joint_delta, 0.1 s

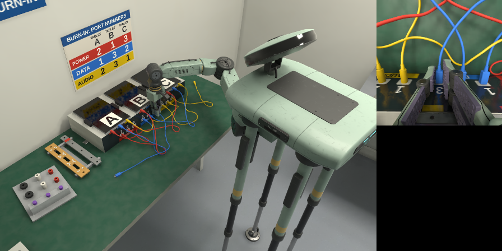R joints 34 100 -83 103 102 -94 58, 693 155 52, -1 0 -100, -21 98 0, 13. Torso joints 595. Base. Camera -386 883 1125, 55 -49 -67, -65 -76 1

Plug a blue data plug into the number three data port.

R501500501504497502502513 B500500500
